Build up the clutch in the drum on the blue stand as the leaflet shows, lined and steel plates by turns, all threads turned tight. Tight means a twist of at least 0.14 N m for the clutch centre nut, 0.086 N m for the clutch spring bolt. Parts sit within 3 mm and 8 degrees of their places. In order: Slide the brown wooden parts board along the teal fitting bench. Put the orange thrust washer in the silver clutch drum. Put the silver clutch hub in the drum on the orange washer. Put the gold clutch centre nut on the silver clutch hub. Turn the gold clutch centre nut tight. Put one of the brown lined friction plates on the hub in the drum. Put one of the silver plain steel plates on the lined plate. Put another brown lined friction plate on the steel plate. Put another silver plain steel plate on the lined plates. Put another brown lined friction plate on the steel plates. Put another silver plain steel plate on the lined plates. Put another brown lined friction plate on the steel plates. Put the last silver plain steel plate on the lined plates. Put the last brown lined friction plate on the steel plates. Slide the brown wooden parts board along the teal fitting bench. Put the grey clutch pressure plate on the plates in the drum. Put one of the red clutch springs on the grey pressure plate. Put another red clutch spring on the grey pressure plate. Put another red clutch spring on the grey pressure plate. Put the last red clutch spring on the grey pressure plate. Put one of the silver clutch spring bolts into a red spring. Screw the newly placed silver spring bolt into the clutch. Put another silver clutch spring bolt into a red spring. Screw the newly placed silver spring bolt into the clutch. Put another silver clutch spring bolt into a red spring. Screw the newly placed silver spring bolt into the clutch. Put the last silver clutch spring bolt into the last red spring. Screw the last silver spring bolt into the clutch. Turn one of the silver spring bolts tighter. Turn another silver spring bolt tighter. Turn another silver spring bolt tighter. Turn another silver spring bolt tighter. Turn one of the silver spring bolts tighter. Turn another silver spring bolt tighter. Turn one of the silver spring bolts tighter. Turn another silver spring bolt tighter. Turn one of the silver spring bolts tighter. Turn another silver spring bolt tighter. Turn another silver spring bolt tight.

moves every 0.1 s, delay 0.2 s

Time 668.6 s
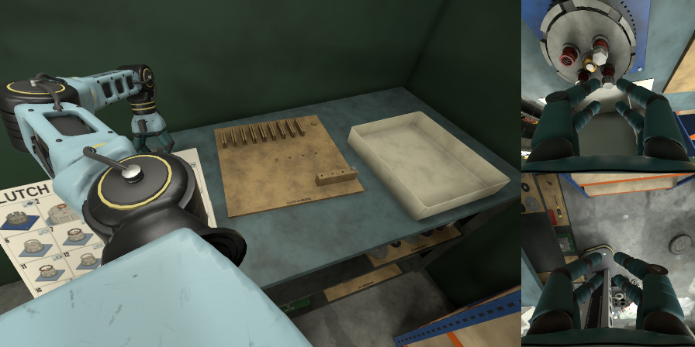C549 R615591226500600500525500403015t519484631i519515631m481516631r481484631e597548153 L424628379514593465595497530021t519519631i519482631m481481631r481519631e418555325 E558549

L504498505500417499500
L502498506500417499500
L501498506500416499500e479490453
L500498506501416499500e483485456
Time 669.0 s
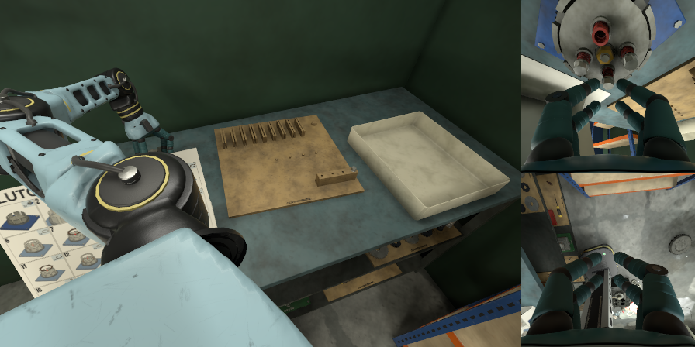C549 R616591227500600500525500403015t519484631i519515631m481516631r481484631e597548153 L426628382536593488537498593021t519519631i519482631m481481631r481519631e411555313 E558549

L498498506501416499500e488475461
L497497505502417499500e494464473
L495497505502417499500
L495497504502419499500
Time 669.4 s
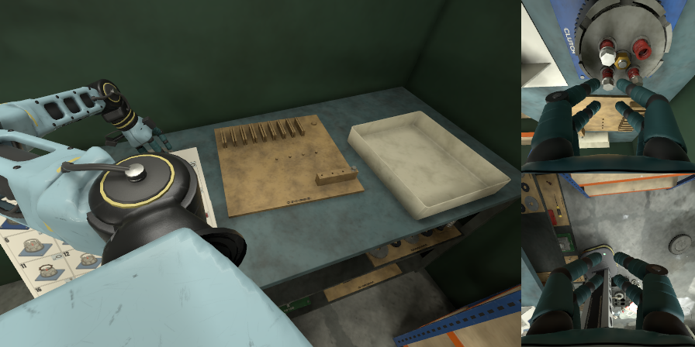C549 R616590227500600500525500403015t519484631i519515631m481516631r481484631e597548154 L426628385531593520451498587021t519519631i519482631m481481631r481519631e407548301 E558549

L496498502502422498500e522439525
L497499500502424498500t500495500i500505500m500505500r500496500e526451532
L496500498502423498500
L495500498502428499500t500495500i500505500m500505500
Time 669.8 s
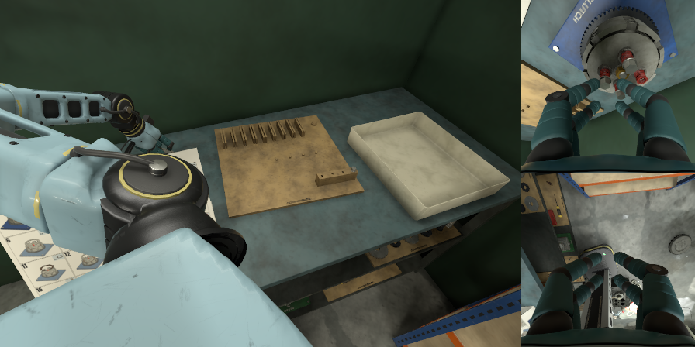C549 R616591227501600500525500403015t519484631i519515631m481516631r481484631e597548154 L423628387503593537402496519021t519519631i519482631m481481631r481519631e412531306 E558549

L496500498502447500500t500495500m500505500r500496500
L497499500502477500500i500499500m500504500r500496501
L501499500501516500500t500500499i500499500
L504499500501548499500t500497499i500504499m500502499r500499500e492500483
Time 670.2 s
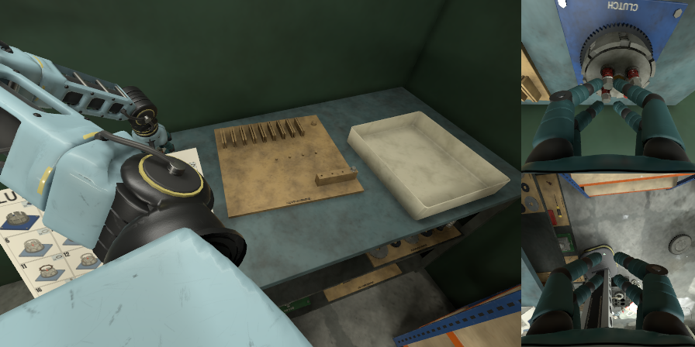C549 R615591227500600500525500403015t519484631i519515631m481516631r481484631e597548153 L421628386479592532412497452011t519513631i519486631m481487631r481514631e416527313 E558549

L506499500500565500500t500489495i500517493m500514493r500487493e485511476
L505499500501571500500t500481491i500527486m500524486r500477486e477529468
L505499499502575500500t500480490i500528484m500525485r500476485e473549464
L506499498502579499500t500482491i500526485m500519489r500481489e477559473
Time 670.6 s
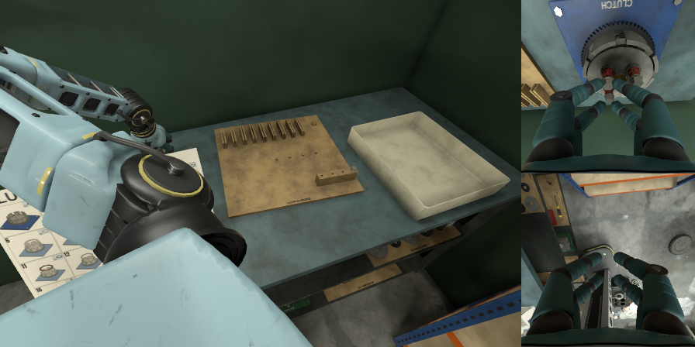C549 R616591227500600500525500403015t519484631i519515631m481516631r481484631e597548154 L423628386495593537400497494008t519512631i519487631m481494629r481508629e413529307 E558549

L507499496501582499500t499484492i500526486m500518490r500482490e485561487
L507499495501584498500t499486493m500517490r500483490e494555504
L507500494500585498500t499487494i500524487r500483491e503542521
L506499493500585498500i500523488m500516491r500484491e511531534
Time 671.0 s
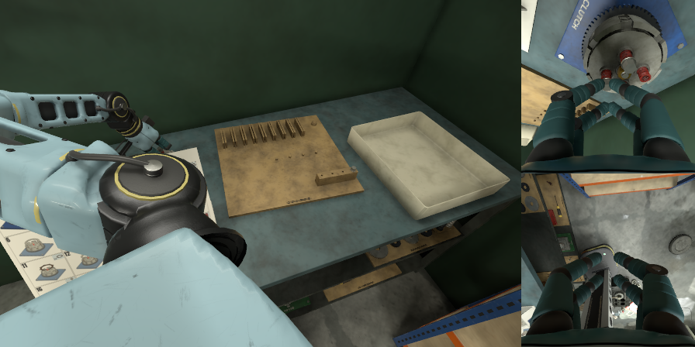C549 R616591227500600500525500403015t519484631i519515631m481516631r481484631e597548154 L425628386523593529428497569004t519508629i519488630m481496628r481506628e407547301 E558549

L505499492500585498500t500488494m500515491e516522542
Re500501499 L503499491500584499500i500521489r500485492
L501499491500584499500i500520490m500515492e524506548
L500499491499584500500e525503543
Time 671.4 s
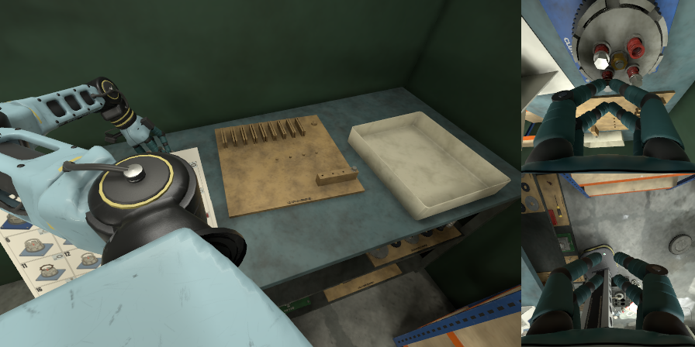C549 R616590227501600500525500403015t519484631i519515631m481516631r481484631e597548153 L426628383538593499509497600003t519509630i519490630m481496628r481507628e411554312 E558549

L498499492499584500500t499486494i500521489m500516491r500484491
L497499492499584500500
L495499493498584500500i501522488m500517490r500483491
L494499494498584501500e511494513
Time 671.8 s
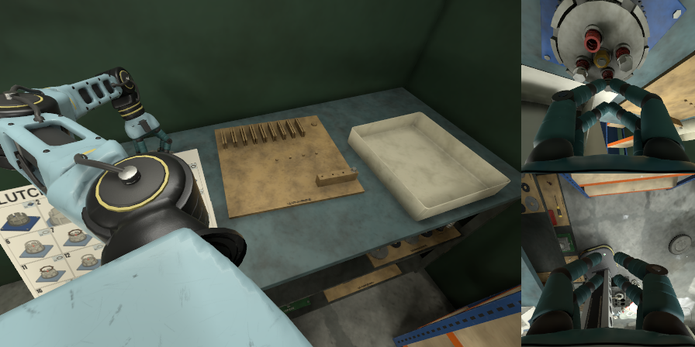C549 R616591226501600500525500403015t519484631i519515631m481516631r481484631e597548152 L425629380523593471583497555003t520509629i519490630m481496628r481507628e418555324 E558549

L493499495498584501500e504493506
L492499497499584501500i501522488m500516491r500484491e499492499
L492499499499584501500t499487494m500515491e493491491
L492499500499584502500i501521489r500485492e489489485
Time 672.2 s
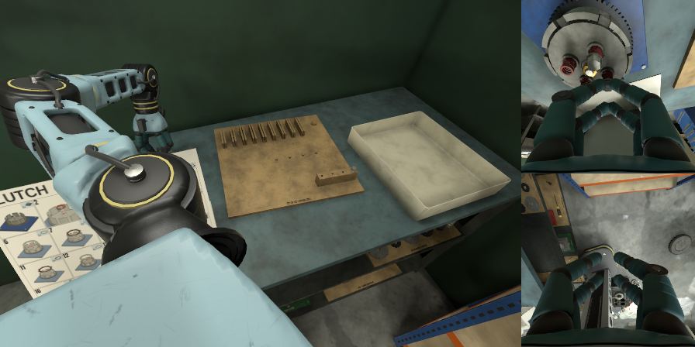C549 R616591226500600500525500403015t519484631i519515631m481516631r481484631e596548152 L422628380492593464595497470003t519509629i519489630m481496628r481507628e419552326 E558549

L493499502499583502500e486489480
L494499503499579502500t499490496i501517492m500512494r500488494e485488477
L495499503499560502500t500496499i500507498m500505498r500495498
L495499501500538501500t500501500i500499500m500499500r500501500
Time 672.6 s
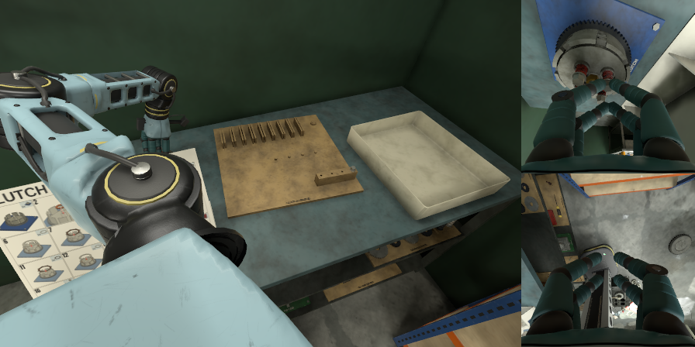C549 R615591226500600500525500403015t519484631i519515631m481516631r481484631e596548153 L420628382466593484537498407003t519509629i519490630m481496628r481507628e415549321 E558549

Lt500503500i500497500m500497500r500503500
L495500500t500505500i500496500m500495500r500505500
Lt499507500i500495499m500491501r500506501
Lt499507501i500495500m500490502r500507502
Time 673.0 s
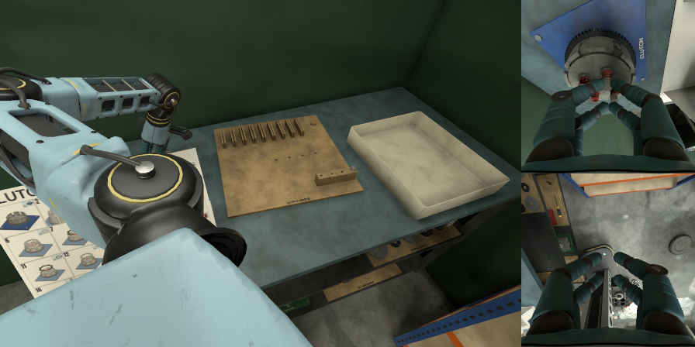C549 R615591227500600500525500403015t519484631i519515631m481516631r481484631e596548153 L419628383462593500495498400010t520512630i519486631m481494628r481509629e413547318 E558549

Lt499505501r500506502
Lt500502501i500499501m500494502
Lr500503501
Lt500499500i500501500
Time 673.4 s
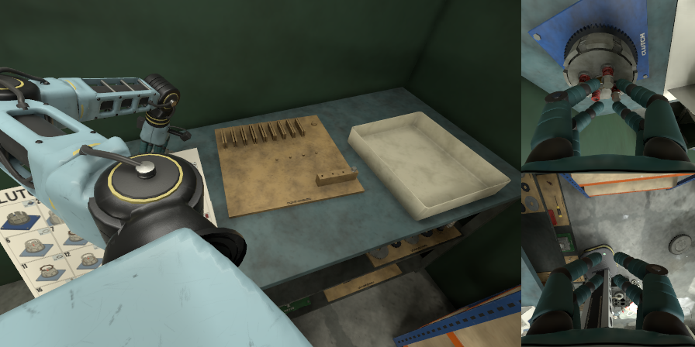C549 R616591227500600500525500403015t519484631i519515631m481516631r481484631e597548153 L419629383462592500494498400022t519519631i519481631m481484630r481516630e414547318 E558549

L499499498500489500500
L500499495500466500500r500501500
L501499494500443500500e513509521
L502499492500427500500e515514524
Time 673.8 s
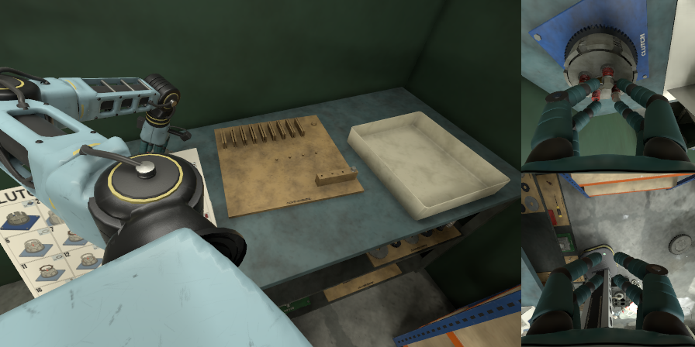C549 R616591227500600500525500403015t519484631i519515631m481516631r481484631e597548154 L419628383462592496505498400021t519519631i519482631m481482631r481518631e414548320 E558549

L503499493499420500500e515514522
L505499493499418500500e514513518
L506499494500417500500e509512512
L507499495500417501500e504510505
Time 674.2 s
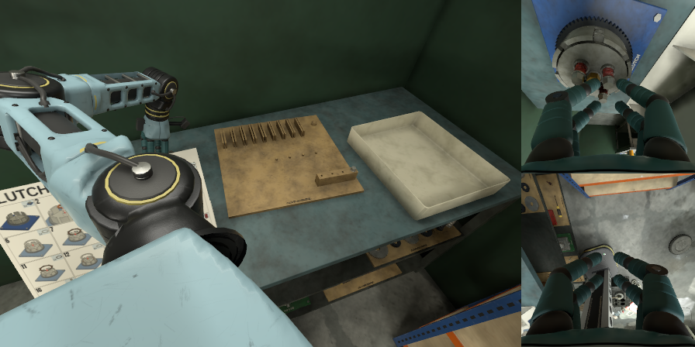C549 R615591227500600500525500403015t519484631i519515631m481516631r481484631e597548153 L420628380474592472568497426020t519518631i519482631m481482631r481518631e419551326 E558549

L508498497500417500500e498509498
L507498499500417500500e492507491
L507499501500417500500e486506481
L506499502500417500500e481504474
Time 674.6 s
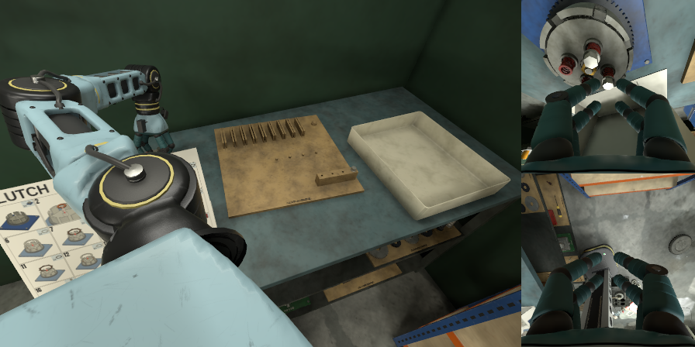C549 R615591226500600500525500403015t519484631i519515631m481516631r481484631e597548153 L423628379505592462600497506020t519518631i519482631m481482631r481518631e419554326 E558549

L505499503500417499500e477504465
L505498505500417499500e476502457
L503498506500417499500
L502498506500417499500
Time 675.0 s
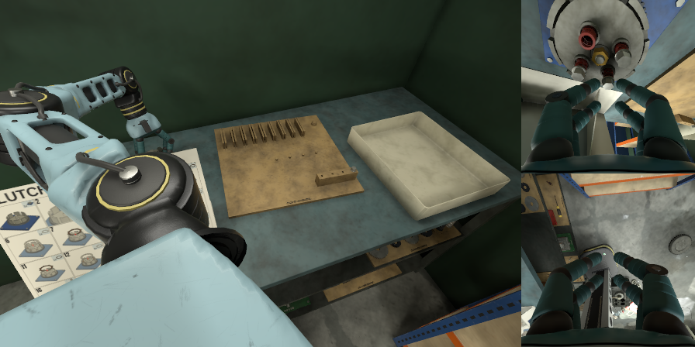C549 R616591226500600500525500403015t519484631i519515631m481516631r481484631e597548153 L426629381532593480559498581020t519518631i519482631m481482631r481518631e413556317 E558549

L499498506501416499500
L498498506501416499500e488473462
L496497505502416499500e494463473
L496497505502417499500e502452489
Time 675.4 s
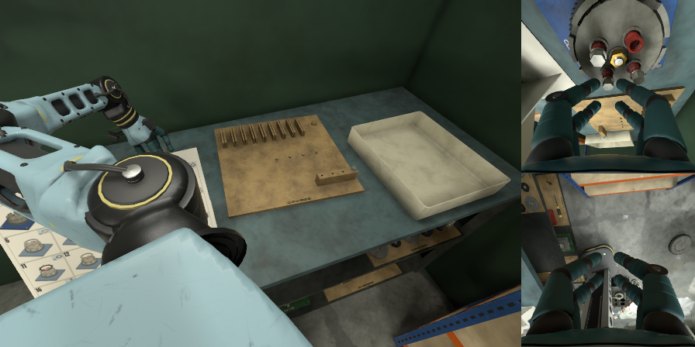C549 R616590227500600500525500403015t519484631i519515631m481516631r481484631e597548154 L426629384535593512474498596020t519518631i519482631m481482631r481518631e407551304 E558549

L495497504502419499500e513440508
L496498502502422498500e523438525
L496499500502424498500t500495500i500505500m500505500r500495500e528447533
L497500498502423498500i500501500e526465534
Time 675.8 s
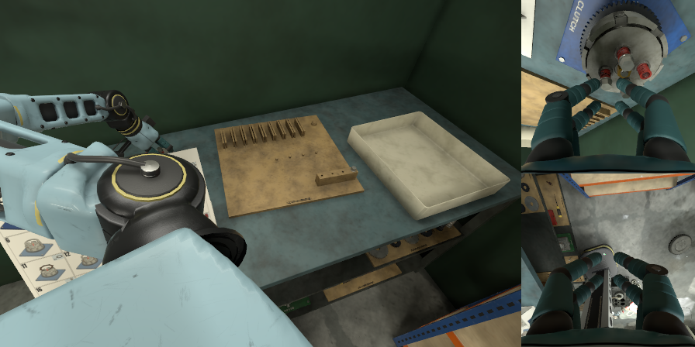C549 R616591227501600500525500403015t519484631i519515631m481516631r481484631e597548154 L424628387511593535409496540021t519518631i519482631m481482631r481518631e410534304 E558549

L496500498502426499500t500495500i500499500m500505500
L496499499502445499500t500495500i500498500m500505500r500495500
L497499500502473500500t500499499i500503499m500502499r500499499
L501499500501513500500t500492497i500513496m500511496r500490496
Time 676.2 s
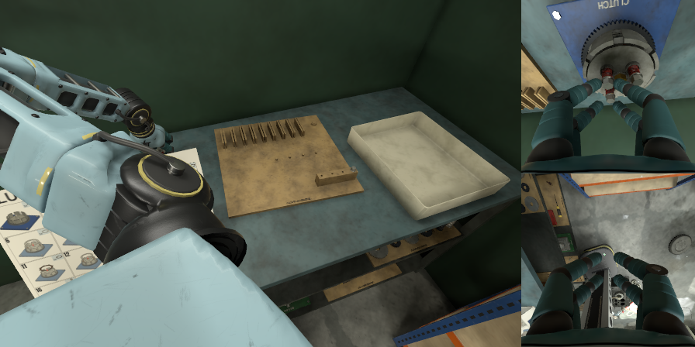C549 R615591227500600500525500403015t519484631i519515631m481516631r481484631e597548153 L422628386483593534407497463015t519514631i519483631m481486631r481514631e416526313 E558549

L504500500500544500500t500485492i500525489m500521488r500479489e493500485
L505499499501563500500t500477487i500532481m500530480r500470481e485509475
L506498499501569500500t500477487i500531481m500526482r500474483e477526468
L506498498501572500500i500531481r500474483e472545464
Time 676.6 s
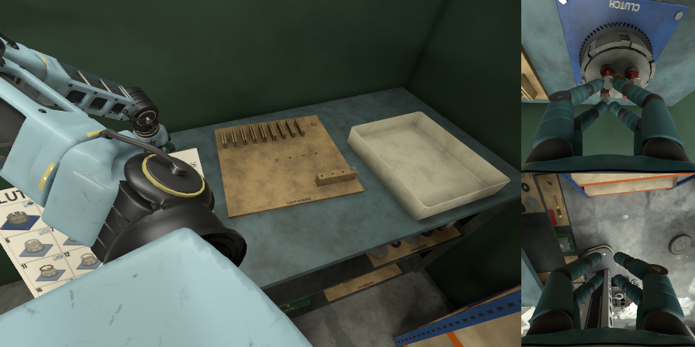C549 R616591227500600500525500403015t519484631i519515631m481516631r481484631e597548153 L422629386487593535404497474008t519512630i519488630m481495628r481506628e415526311 E558549

L506498497501577500500
L506499495501581499500
L506499493501584498500t499479489i500532480
L505499492501585498500e501545516
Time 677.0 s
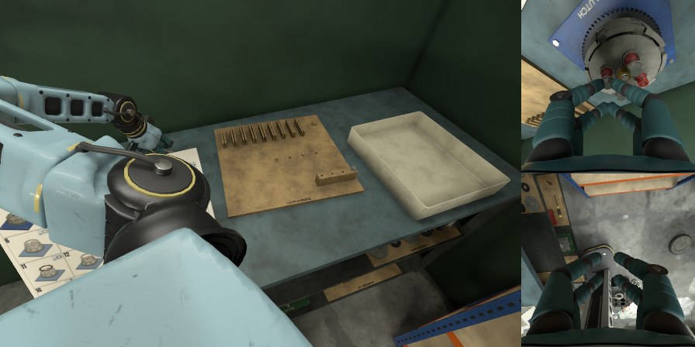C549 R616591227500600500525500403015t519484631i519515631m481516631r481484631e597548153 L424629386515593534412497548006t519510629i519488630m481495628r481505628e407541301 E558549

L503499491501585499500e509534530
L502499491501585499500e515524540
L500499490500584499500e519515545
Re500499500 L498499491500584500500e523507547
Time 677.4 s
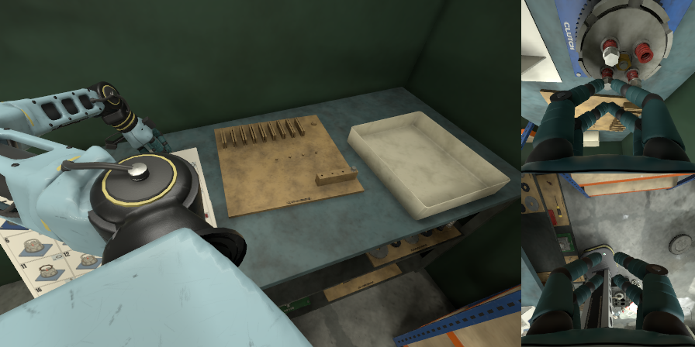C549 R616591227500600500525500403015t519484631i519515631m481516631r481484631e597548153 L426629383538592505494497600006t518511630i519488630m481495628r481505628e409554308 E558549

L496499491500584500500e524504543
L494499493500584500500
L493499494500583500500
L492499495500583500500
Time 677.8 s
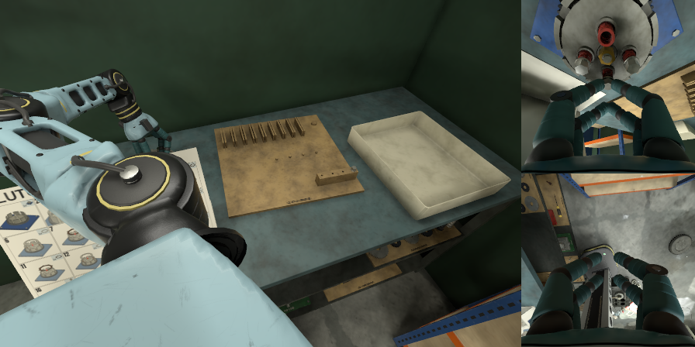C549 R615590227500600500525500403015t519484631i519515631m481516631r481484631e597548153 L426628381530592477566497575006t518511630i519488630m481495628r481505628e416555321 E558549

L492499497499583500500e512493514
L492499499499584500500e506492507
L492499501499584500500e499493499
L493499502500584500500e493491491
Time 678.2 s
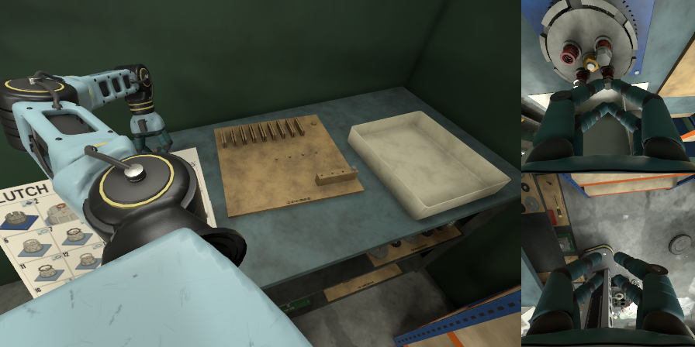C549 R615590226500600500525500403015t519484631i519515631m481516631r481484631e596548153 L423628379501592462600497496006t518511630i519488630m481495628r481505628e420553327 E558549

L493499504500583500500e489489485
L495499505500582500500t500479489i500531480r500476483e486487480
L496499506500580501500t500481491i500528483m500522486r500478486e485486477
L498499505500564501500t500491497i500514494m500511495r500489495e487488479
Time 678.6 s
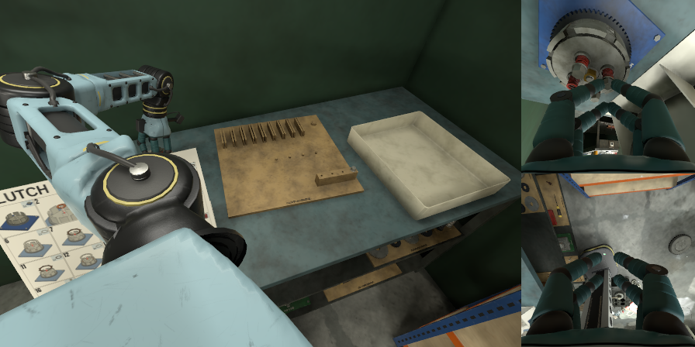C549 R615591226500600500525500403015t519484631i519515631m481516631r481484631e596548153 L420629381471592475559497420006t518511630i519488630m481495628r481505628e417550324 E558549

L499499503500542500500t500501500i500499500m500499500r500501500e491493485
Lt500502500i500497500m500498500r500503500
Lt500504500i500496500m500496500r500504500
L500499500500503500500
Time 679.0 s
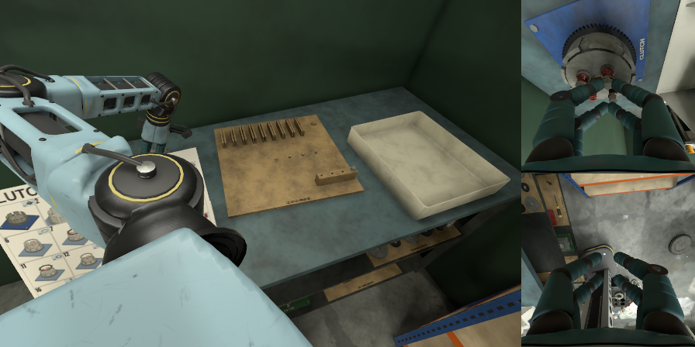C549 R615591227500600500525500403015t519484631i519515631m481516631r481484631e596548153 L419628383461592498499498400009t519512630i519487630m481494628r481507628e414547319 E558549

L500499499
L500499499t500502500m500495501r500505501
Li500499501m500493502r500507502
Lt500502500i500498500m500493502r500507502
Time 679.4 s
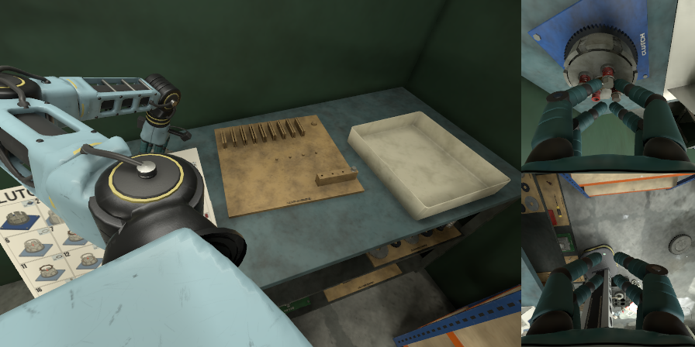C549 R616591227500600500525500403015t519484631i519515631m481516631r481484631e597548153 L419628383461592500494497400016t519516630i519484630m481491628r481510628e414547318 E558549

L502491499501498499500t500502501i500498501m500494502
L505481499502496499500r500503501
L522478501507486497500m500497501r500502501
L542483503513472494500r500502501e503505506
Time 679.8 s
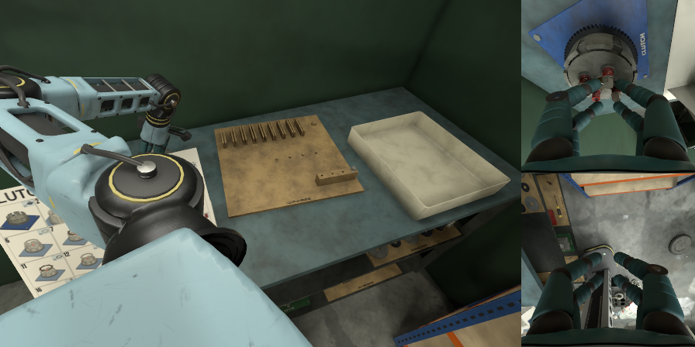C549 R616591227500600500525500403015t519484631i519515631m481516631r481484631e597548153 L420627383461592500495498400020t519518631i519482631m481484630r481516630e414546318 E558549

L562491507518459492500e509510516
L575498510520451490500e515515525
L582502512521446488500e520515530
L586503514521444487500e524513533
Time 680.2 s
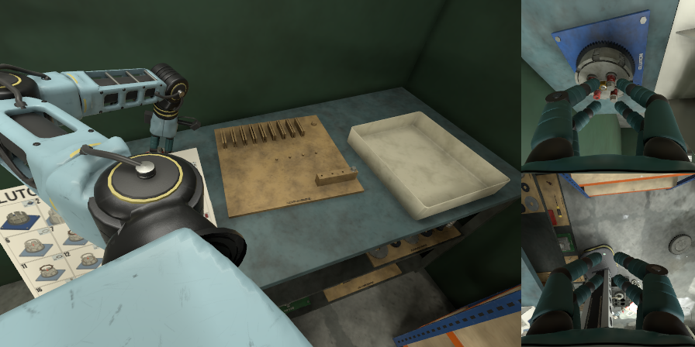C549 R616591227500600500525500403015t519484631i519515631m481516631r481484631e597548154 L433623385466594502524511403021t519519631i519481631m481482631r481518631e416549322 E558549

L586503513520442486500e529511534
L587503513518442485500e534509535
L586504512516442484500
L586504511515441483500
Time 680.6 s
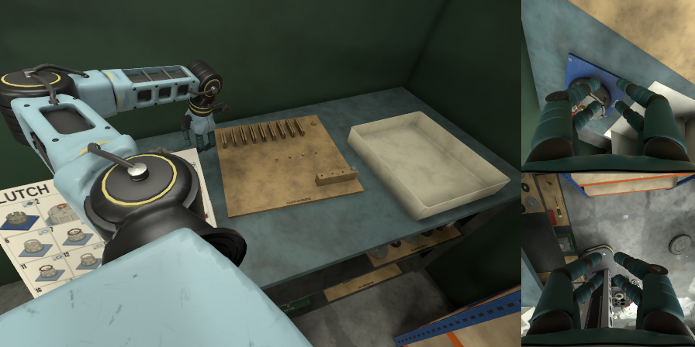C549 R615591227500600500525500403015t519484631i519515631m481516631r481484631e597548153 L462624390478597507580522444021t519519631i519481631m481482631r481518631e424552332 E558549

L585504508513441483500
L585504506512441482500
L584504503510441482500
L583504501508441481500
